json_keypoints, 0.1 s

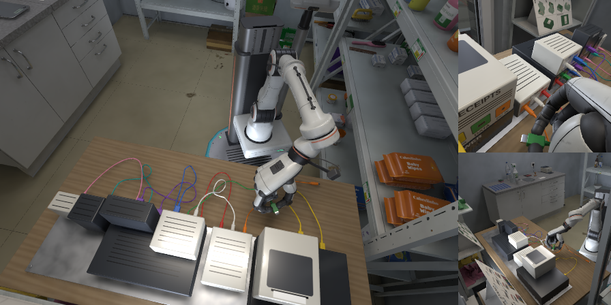R 642 -192 108, 34 9 -94, -2 -99 -10, 2, tips 21 51 153, 26 82 157, 9 64 88, -14 61 79, -32 59 72. Base. Camera 854 -434 810, -54 18 -82, 24 97 5
{"arm": {"points": [600.7, -202.1, 220.0, 641.8, -180.8, 108.7, 641.4, -202.2, 106.5], "thumb": [21.4, 50.5, 153.4], "index": [26.4, 82.4, 156.9], "middle": [9.3, 64.3, 88.5], "ring": [-14.4, 61.1, 79.2], "little": [-31.6, 59.1, 71.8]}, "base": [0.0, 0.0, 0.000]}

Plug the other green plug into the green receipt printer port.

{"arm": {"points": [586.2, -210.4, 215.1, 622.4, -188.2, 102.4, 624.9, -208.0, 101.1], "thumb": [23.4, 62.1, 148.4], "index": [28.1, 70.4, 150.9], "middle": [9.3, 64.2, 88.6], "ring": [-14.5, 61.1, 78.9], "little": [-31.4, 59.0, 72.2]}}
